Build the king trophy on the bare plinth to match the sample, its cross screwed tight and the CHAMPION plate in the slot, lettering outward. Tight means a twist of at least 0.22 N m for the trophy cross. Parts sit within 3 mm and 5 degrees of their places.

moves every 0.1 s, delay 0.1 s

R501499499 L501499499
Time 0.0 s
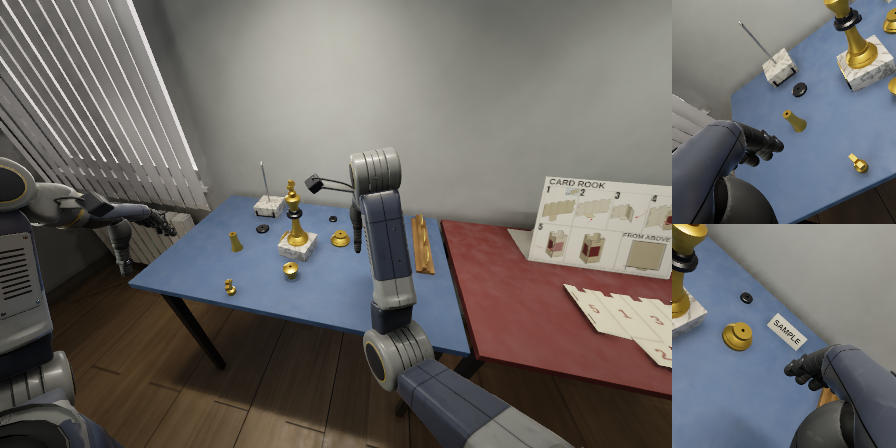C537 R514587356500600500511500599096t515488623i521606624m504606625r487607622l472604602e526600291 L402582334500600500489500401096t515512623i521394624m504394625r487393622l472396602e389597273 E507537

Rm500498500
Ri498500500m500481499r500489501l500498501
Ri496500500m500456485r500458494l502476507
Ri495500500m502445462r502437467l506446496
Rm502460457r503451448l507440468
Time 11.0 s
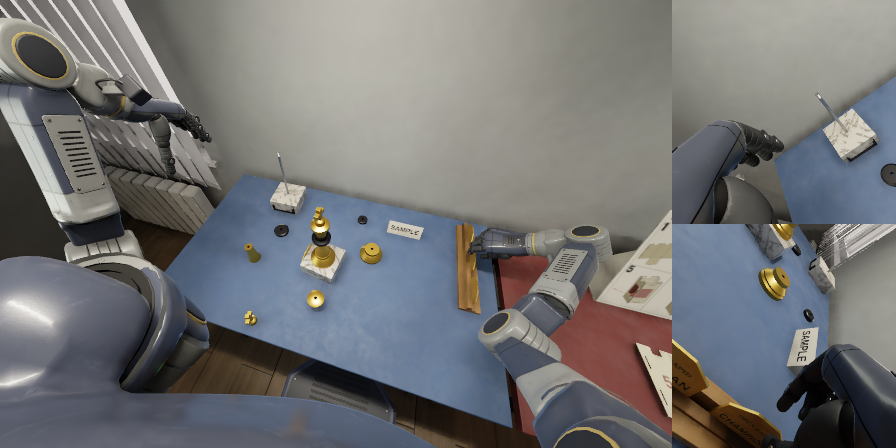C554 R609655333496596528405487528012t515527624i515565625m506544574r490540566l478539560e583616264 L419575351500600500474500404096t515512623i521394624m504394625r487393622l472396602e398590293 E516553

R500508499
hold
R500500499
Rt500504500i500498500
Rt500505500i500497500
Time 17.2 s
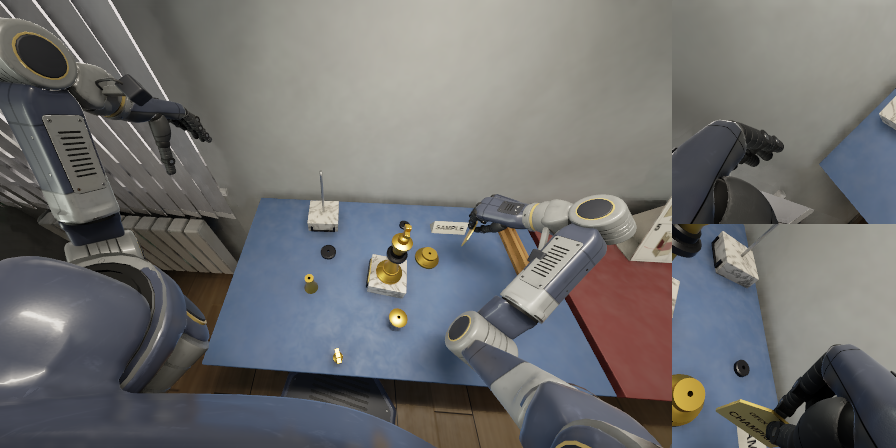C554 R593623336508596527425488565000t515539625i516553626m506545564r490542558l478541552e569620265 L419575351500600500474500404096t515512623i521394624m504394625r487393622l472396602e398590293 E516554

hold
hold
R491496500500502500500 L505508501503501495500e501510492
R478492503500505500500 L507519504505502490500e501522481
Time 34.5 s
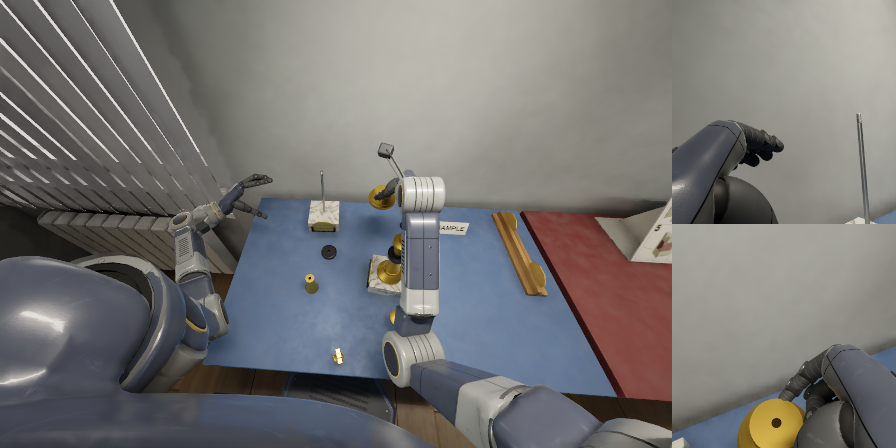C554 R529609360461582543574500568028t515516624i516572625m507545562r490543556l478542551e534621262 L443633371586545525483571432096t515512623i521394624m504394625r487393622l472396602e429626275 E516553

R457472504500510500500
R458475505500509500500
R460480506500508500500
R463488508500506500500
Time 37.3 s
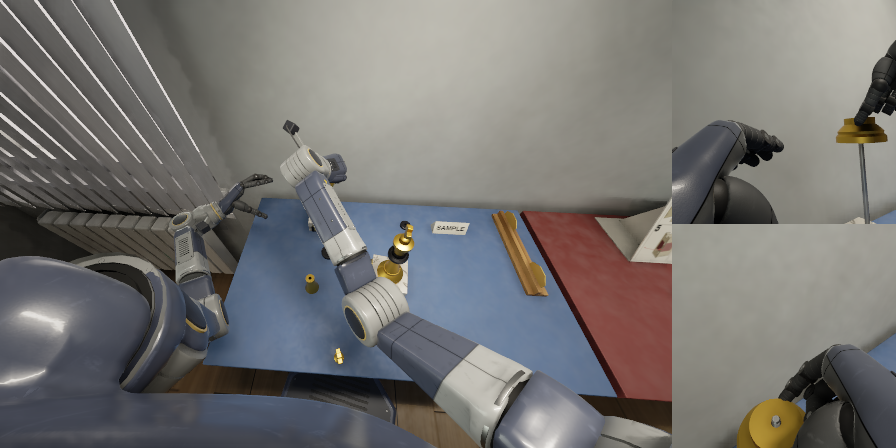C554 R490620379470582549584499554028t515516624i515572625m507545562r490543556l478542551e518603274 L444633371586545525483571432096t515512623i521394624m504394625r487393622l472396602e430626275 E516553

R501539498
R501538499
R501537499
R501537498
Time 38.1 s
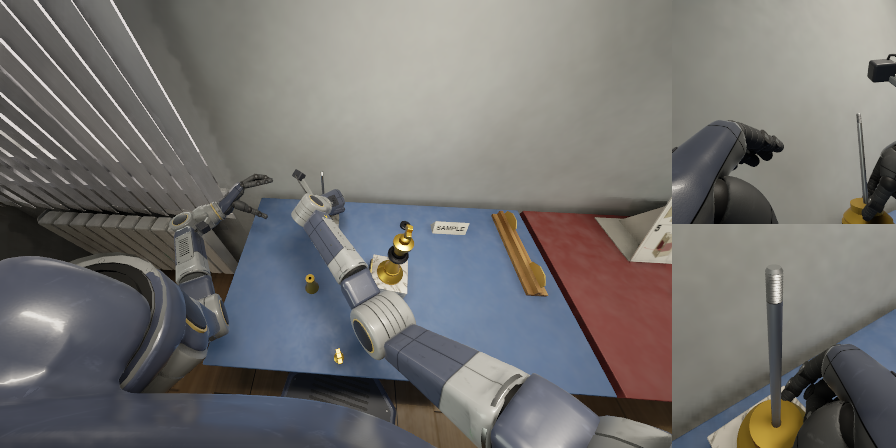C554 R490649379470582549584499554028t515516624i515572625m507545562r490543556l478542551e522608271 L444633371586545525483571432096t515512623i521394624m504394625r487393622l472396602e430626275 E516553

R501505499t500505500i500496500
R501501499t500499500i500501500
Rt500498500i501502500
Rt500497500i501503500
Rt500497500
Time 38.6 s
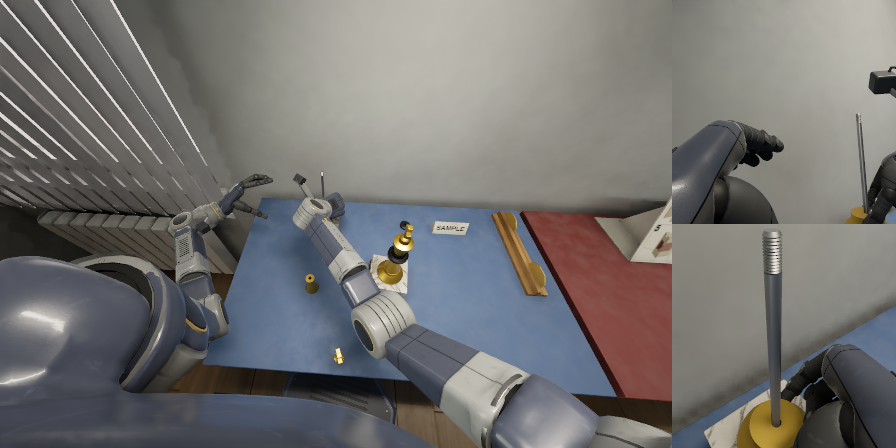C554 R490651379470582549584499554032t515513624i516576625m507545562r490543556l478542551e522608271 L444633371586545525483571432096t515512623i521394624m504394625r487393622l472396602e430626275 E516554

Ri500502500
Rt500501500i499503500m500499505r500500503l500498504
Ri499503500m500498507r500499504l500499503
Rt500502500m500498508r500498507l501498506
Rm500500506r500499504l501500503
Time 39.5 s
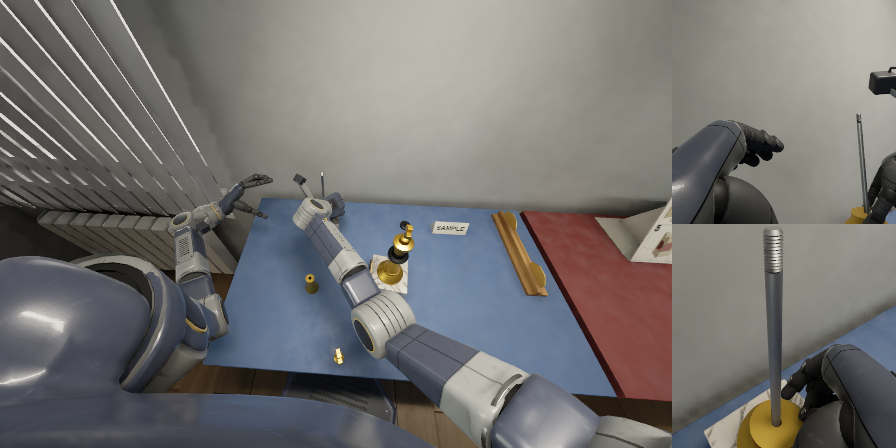C554 R490651379470582549584499554034t515513624i515580625m507544574r490541564l478540558e522608271 L444633371586545525483571432096t515512623i521394624m504394625r487393622l472396602e430626275 E516553

R510493484r500499501l501500501
R514487477
R514482473500499500500t500505500i500496500r500499501l501499501
R510483468500494500500i500495500
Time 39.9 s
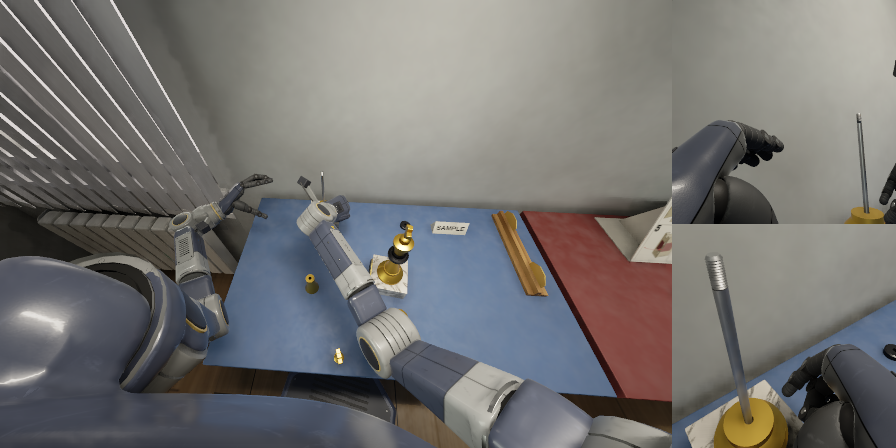C554 R495645370470582549584499554037t515511624i515582625m507544574r490540565l479539559e526617262 L444633371586545525483571432096t515512623i521394624m504394625r487393622l472396602e430626275 E516553

R505487465500488500500t500505500i500495500
R498492466500484500500t500504500i500496500
R494497469500482500500t500501500i500499500
R492500471500482500500t500504499i500494499
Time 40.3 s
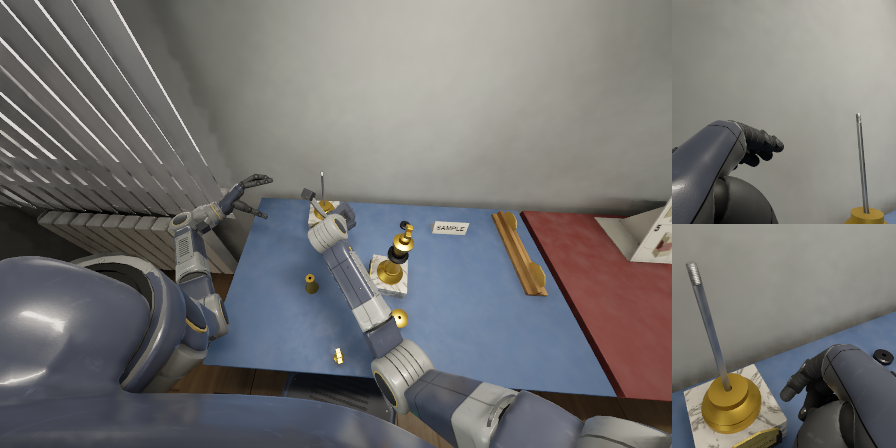C554 R494642354459582539567499574028t515517624i515577625m507544574r490540566l479539560e534626250 L444633371586545525483571432096t515512623i521394624m504394625r487393622l472396602e429626276 E516553

R492500472500482500500t500499500i500501500
R492499472499482500500t500499500
R492499472499482501500
R492499472500482501500i500501500
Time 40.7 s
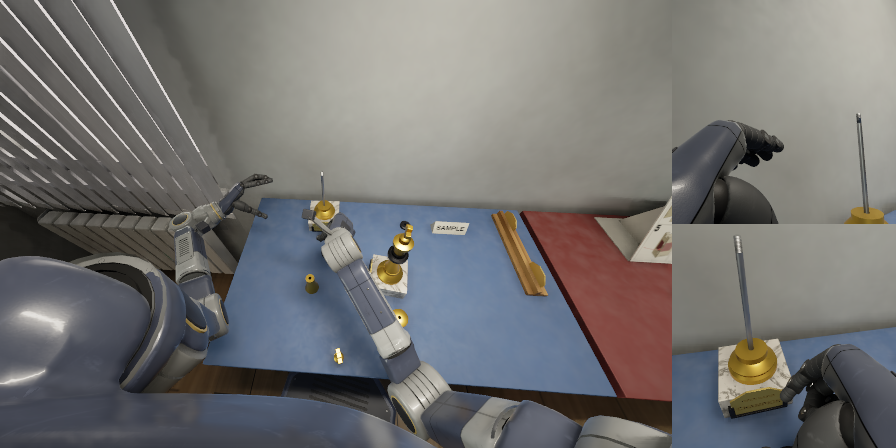C554 R490642343450582528548499588029t515517624i515577625m507544574r490540566l479539560e541630242 L443633371586545525483571432096t515512623i521394624m504394625r487393622l472396602e429626276 E516553

R493499472500482500500
R492499472500482500500
R491500472500482501500
R492500471499482501500
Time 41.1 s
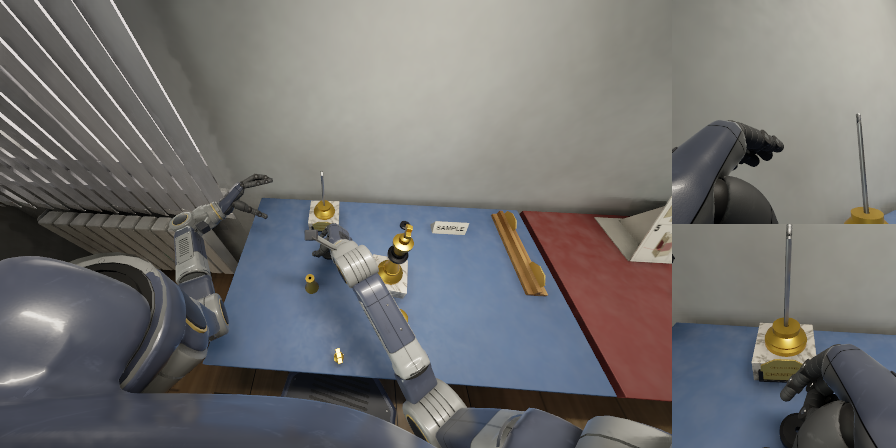C554 R486642330444582513522499598029t515517624i515578625m507544574r490540566l479539560e547632236 L443633371586545525483571432096t515512623i521394624m504394625r487393622l472396602e429625276 E516553

R492501471499482500500
R492508470500484500500
R493514471500488500500
R495516477500493500500
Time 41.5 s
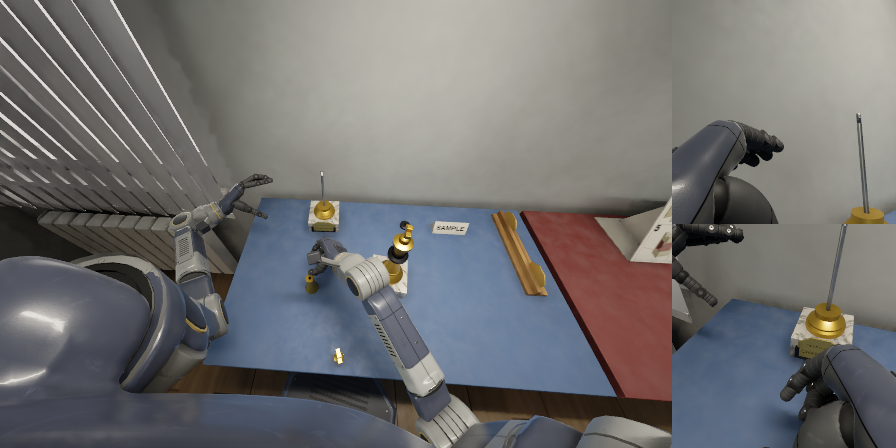C554 R482646316443582499497500600029t515517624i515578625m507544574r490540566l479539560e552633229 L443633371586545525483571432096t515512623i521394624m504394625r487393622l472396602e429625276 E516553

R498514485500497501500
R500509492
hold
hold
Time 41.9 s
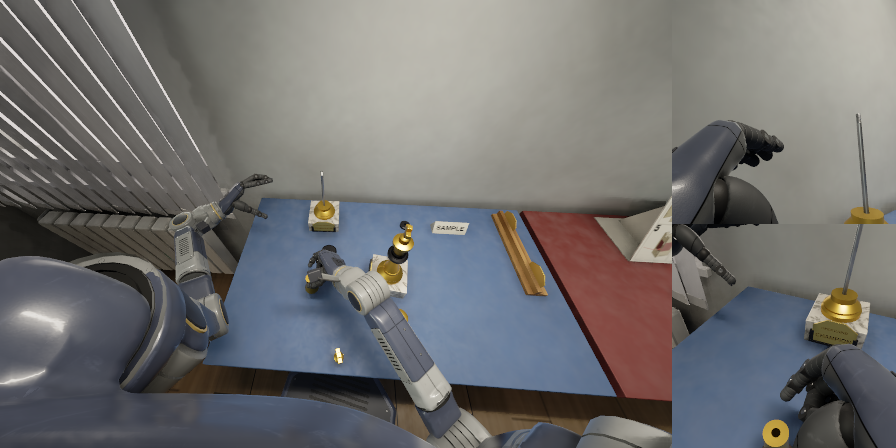C554 R482649313442582498496500600029t515517624i515578625m507544574r490540566l479539560e555633226 L443633371586545525483571432096t515512623i521394624m504394625r487393622l472396602e429625276 E516553

hold
R500507499
R500515499
R501518499
R501515499500500500500
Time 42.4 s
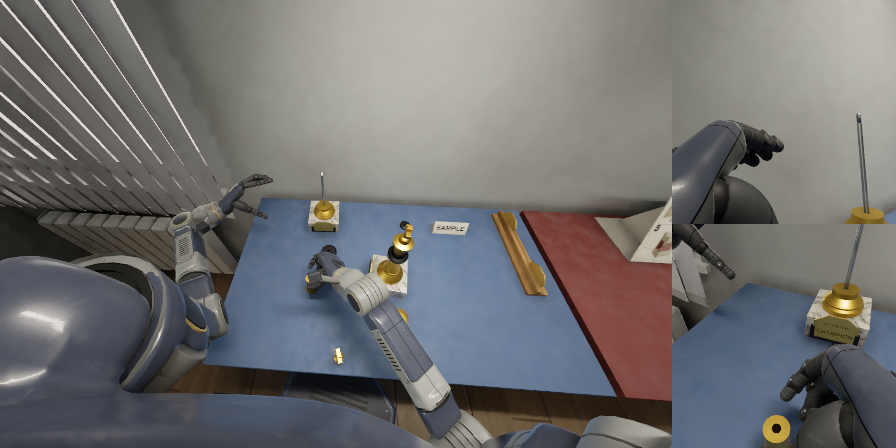C554 R482654313442582498496500600029t515517624i515578625m507544574r490540566l479539560e556633225 L443633371586545525483571432096t515512623i521394624m504394625r487393622l472396602e429625276 E516553

R501509499
hold
hold
Rt500504500i500496500
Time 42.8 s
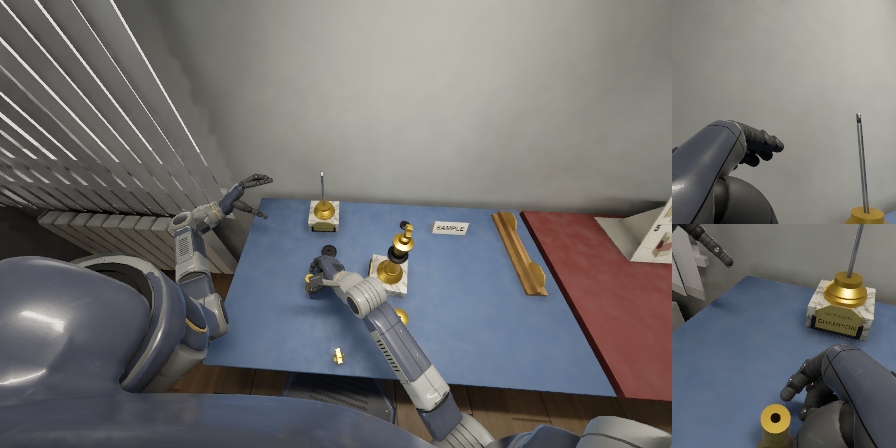C554 R482657313442582498496500600029t515517624i515578625m507544574r490540566l479539560e556633224 L443633371586545525483571432096t515512623i521394624m504394625r487393622l472396602e429625276 E516553

Rt500512500i500488500
Rt500512500i500488500
Rt500511500i501488500
Rt500503500i500494500
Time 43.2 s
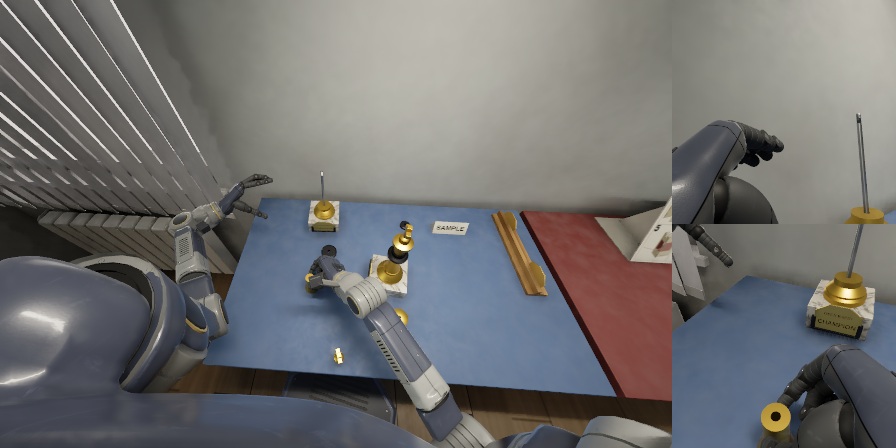C554 R482657313443582498496500600011t515528625i515566626m507544574r490540566l479539560e556633224 L443633371586545525483571432096t515512623i521394624m504394625r487393622l472396602e429625276 E516553

Ri500497499
Rt501507498i501492497m500500498r500500499l500501499
Rt501514496i502487496m500500497r500500497l500500497
Rt501516495i502486495m500500497l501500497
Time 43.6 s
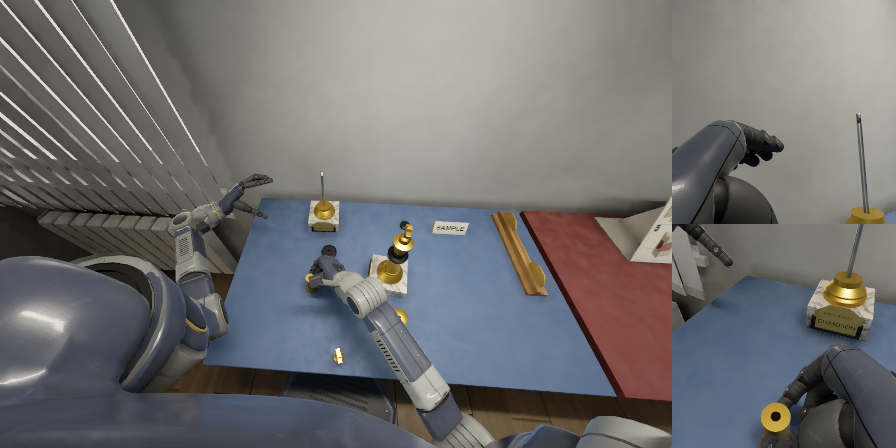C554 R482657313443582498496500600011t515528624i515564625m507544572r490540565l479539558e556633224 L443633371586545525483571432096t515512623i521394624m504394625r487393622l472396602e429625276 E516553

Rt501516495i502485495m500500497r500500497l501500497
Rm500500497r500500497l501501497
Rm500500497
Rm500500497r500500497l500500498
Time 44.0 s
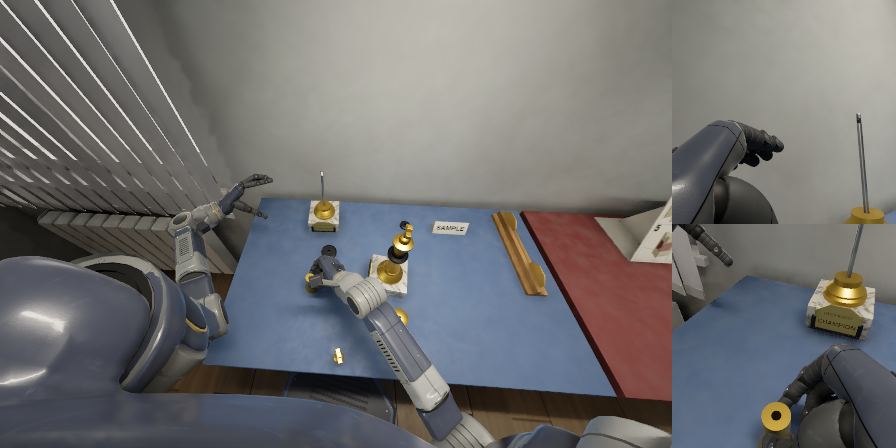C554 R482657313443582498496500600010t515529624i515564625m507544568r490540560l479540554e556633224 L443633371586545525483571432096t515512623i521394624m504394625r487393622l472396602e429625276 E516553

R500498499m500500497l500500498
R500489499500502500500m500500497r500501497l500500498
R501478500500504500500
R501467506500509500500m500500497l500501499
R502459514500515500500
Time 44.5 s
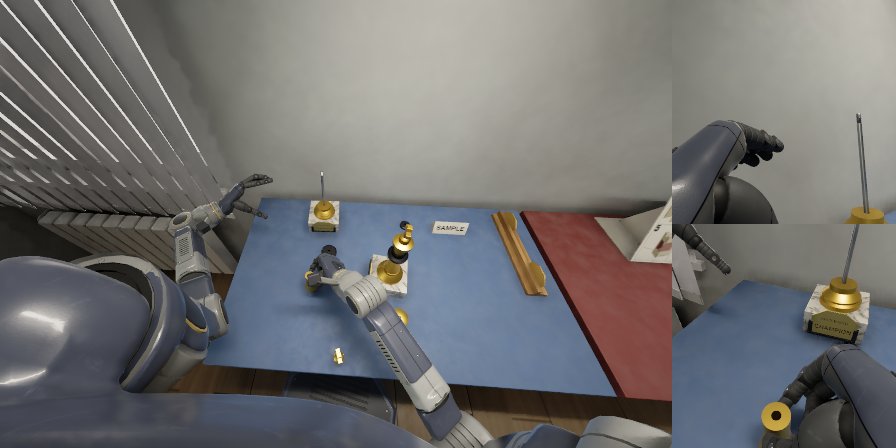C554 R482651314443582500501500600010t515529624i515564625m507544565r490541557l479540552e554633227 L443633371586545525483571432096t515512623i521394624m504394625r487393622l472396602e429625276 E516553

R503457524500518500500m500501498r500501499l500501499
R504459531500519500500
R505460534500519499500e467492534
R505460534500519499500r499501499l500501500
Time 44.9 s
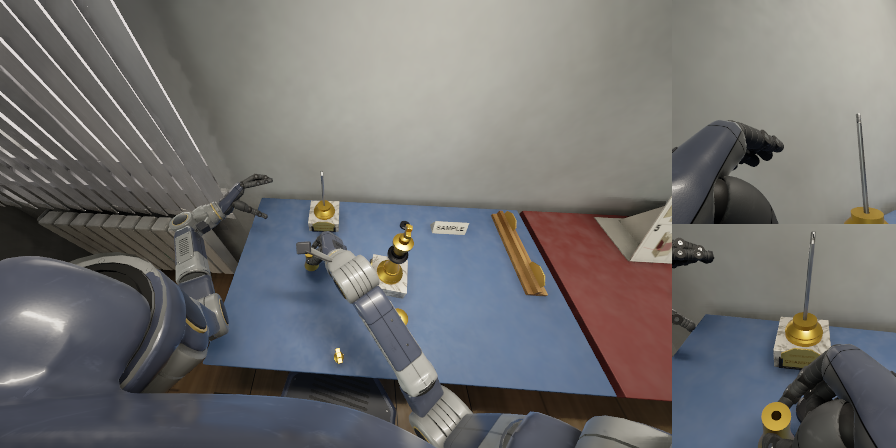C554 R483630329446582518532500595010t515529624i515564625m507545562r490542557l478541551e543631240 L443633371586545525483571432096t515512623i521394624m504394625r487393622l472396602e429625276 E516553

R504460534500518500500
R504459534501519500500
R505459534501519500500
R504460534500519500500
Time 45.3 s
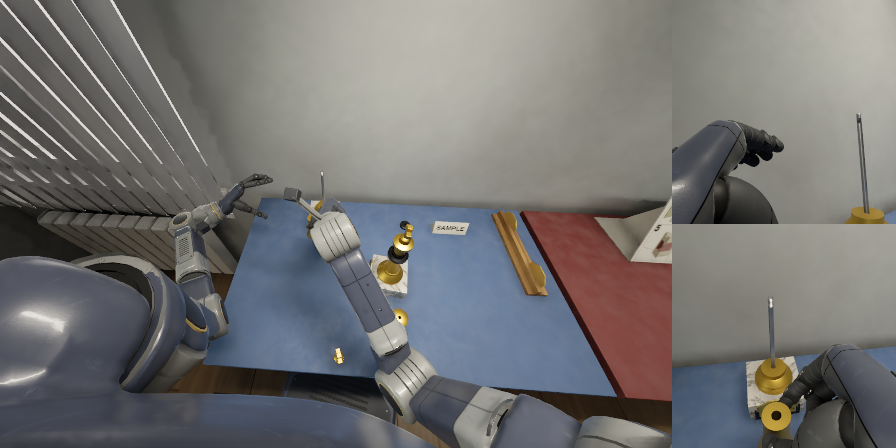C554 R485615343452582531554500584010t515529624i515564625m507545562r489542556l478542551e528622256 L444633371586545525483571432096t515512623i521394624m504394625r487393622l472396602e430626275 E516553

R504460535500519500500
R504460535501518500500
R505464535501517499500
R505470535500515500500
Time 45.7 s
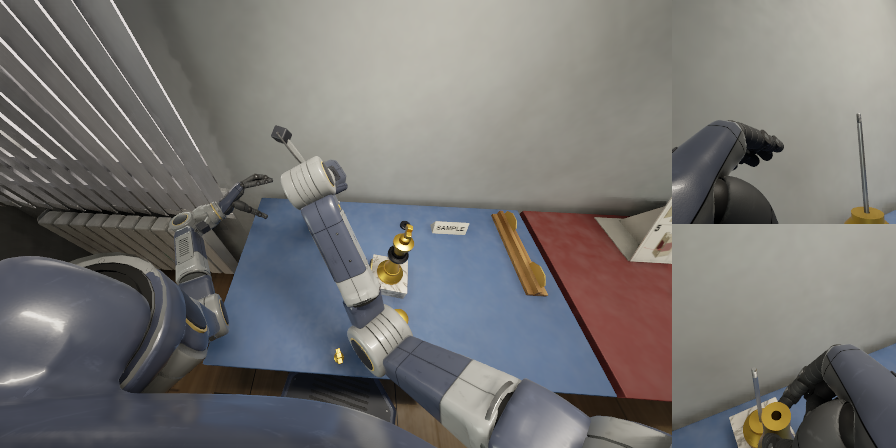C554 R487597360462582543576500565010t515529624i515564625m507545562r489542556l478542551e517605271 L444633371586545525483571432096t515512623i521394624m504394625r487393622l472396602e430626275 E516553

R504482535500511500500
R505494533501506500500
R504502526
R504504519
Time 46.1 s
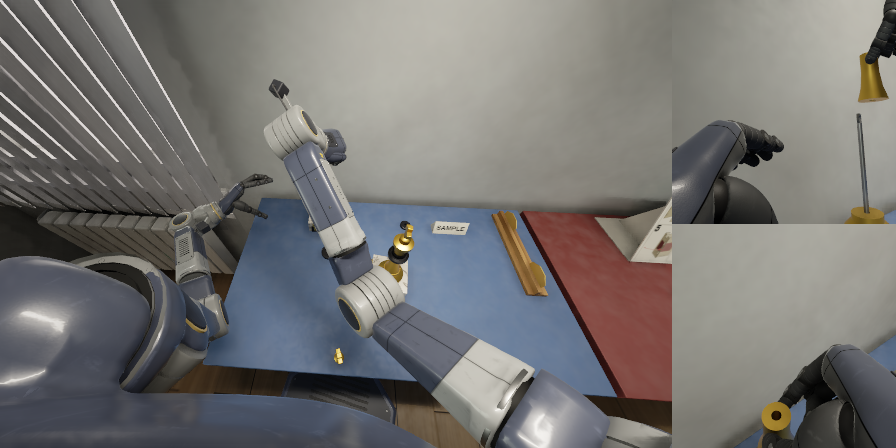C554 R489592377469582548584500554010t515529624i515564625m507545562r489542556l478542551e515593279 L444633371586545525483571432096t515512623i521394624m504394625r487393622l472396602e430626275 E516553

R502503509
hold
hold
hold
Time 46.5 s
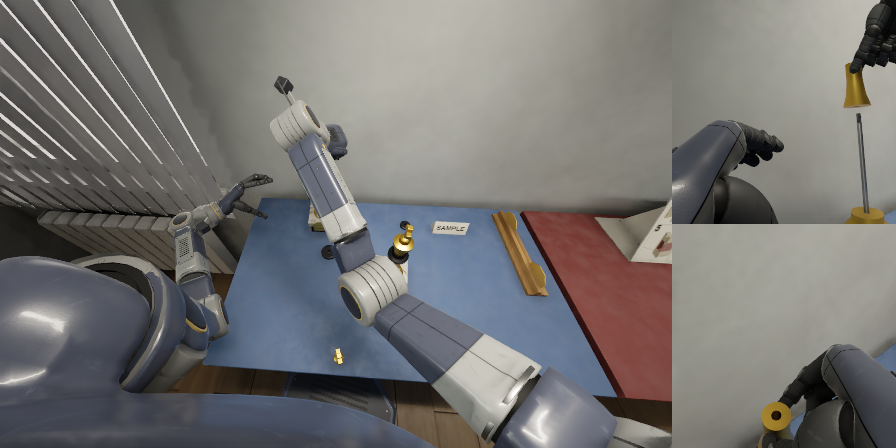C554 R489593379469582548584500554010t515529624i515564625m507545562r489542556l478542551e515592280 L444633371586545525483571432096t515512623i521394624m504394625r487393622l472396602e430626275 E516553

hold
hold
R501504498
R501508497
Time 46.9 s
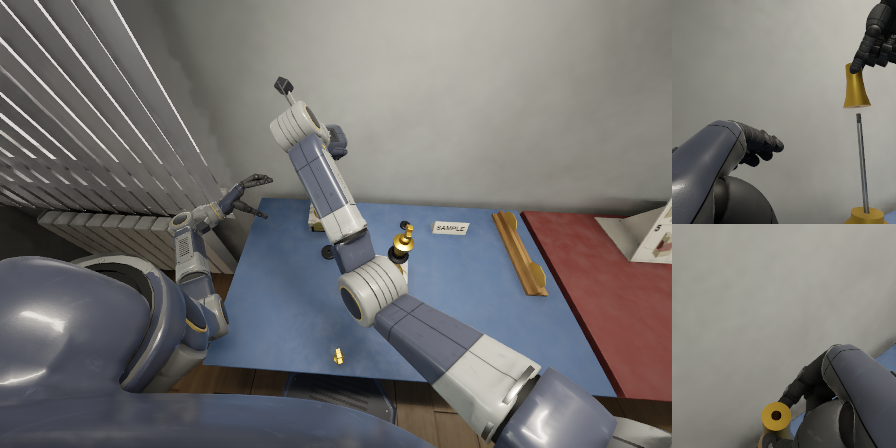C554 R489594379469582548584500554010t515529624i515564625m507545562r489542556l478542551e516592280 L444633371586545525483571432096t515512623i521394624m504394625r487393622l472396602e430626275 E516553

R501509497
R501509498
R501513498
R501519498
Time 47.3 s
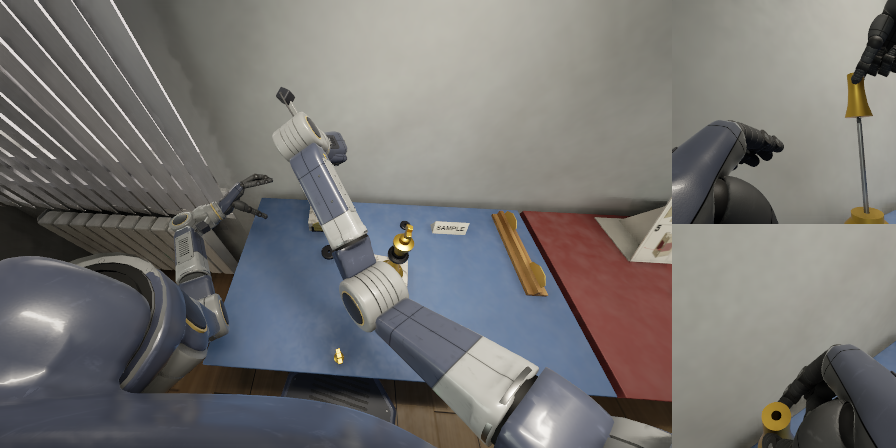C554 R489599379469582548584500554010t515529624i515564625m507545562r489542556l478542551e517595279 L444633371586545525483571432096t515512623i521394624m504394625r487393622l472396602e430626275 E516553

R501526499
R501533499
R501536498
R501536498
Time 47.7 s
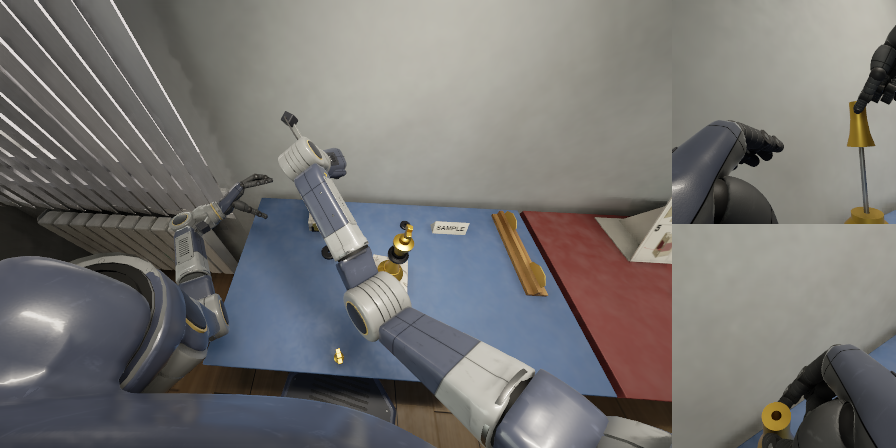C554 R489613379469582548584500554010t515529624i515564625m507545562r489542556l478542551e519601276 L444633371586545525483571432096t515512623i521394624m504394625r487393622l472396602e430626275 E516553

R501535499
R501535499
R501531498
R501525498
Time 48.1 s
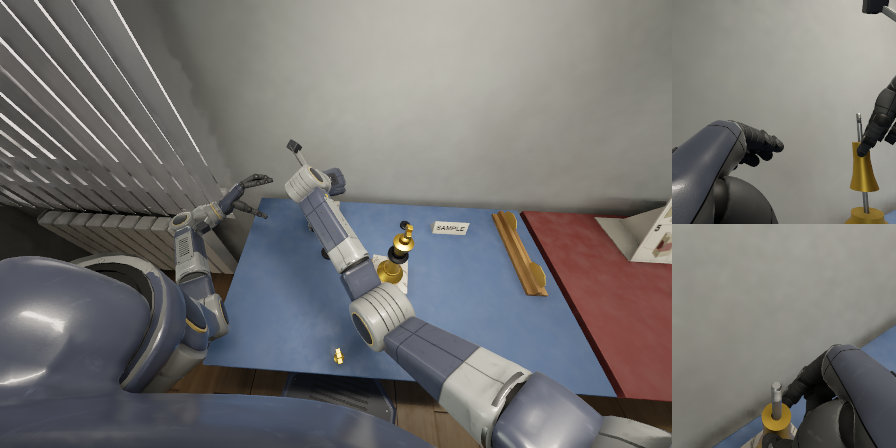C554 R489629379469582548584500554010t515529624i515564625m507545562r489542556l478542551e521606273 L444633371586545525483571432096t515512623i521394624m504394625r487393622l472396602e430626275 E516554

R501518498
R500511498t501512497i502488497r500501500
R501505498t500504499i500496499r500501500
Rt500499500i500501500r500499500
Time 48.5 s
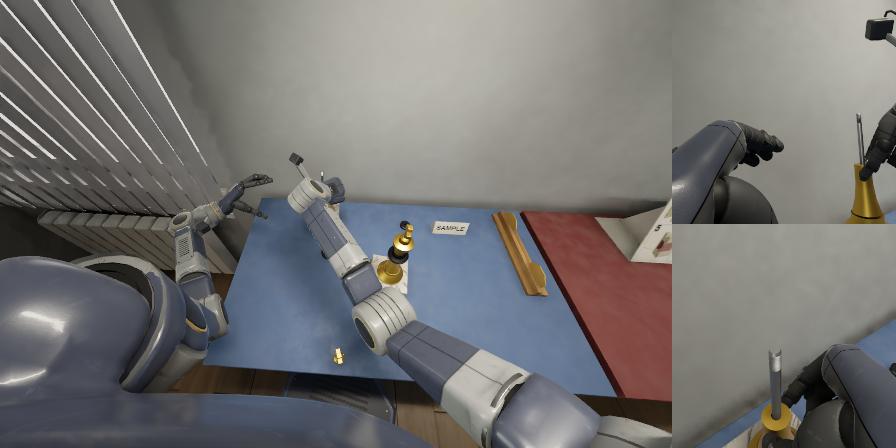C554 R489635379469582548584500554011t515529624i515564625m507545562r490543556l478542551e522607272 L444633371586545525483571432096t515512623i521394624m504394625r487393622l472396602e430626275 E516553

R501500499t500498500i500502500r500499500
Rt500497500i500503500
Rt500497500i500503500
hold
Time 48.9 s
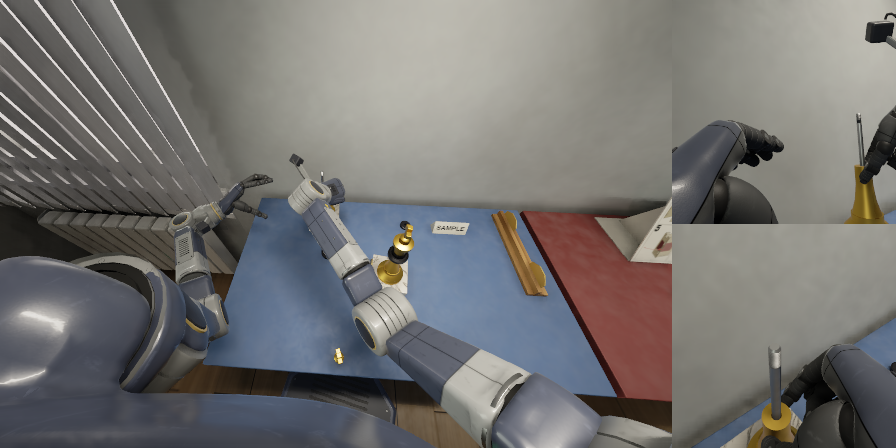C554 R489635379469582548584500554017t515525624i515569625m507545562r490542556l478542551e522607272 L444633371586545525483571432096t515512623i521394624m504394625r487393622l472396602e430626275 E516553

Rm500499505r500499502l500500502
Rt500499500i500501500m500499506r500499506l501498505
Ri500501500m499500506r500500505l500499503
Rm499500506r500500503l501498505
Rm500499505r500500502
